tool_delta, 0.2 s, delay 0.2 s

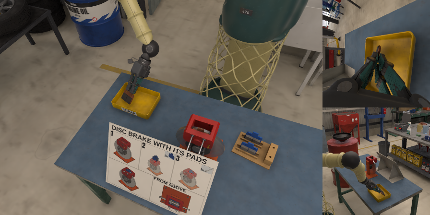R -209 894 789, -49 71 -51, 48 71 52, 5. Base. Camera 976, -5 80 59, 100 6 0

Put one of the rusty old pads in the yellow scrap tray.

R503515514501499500496 B500500500
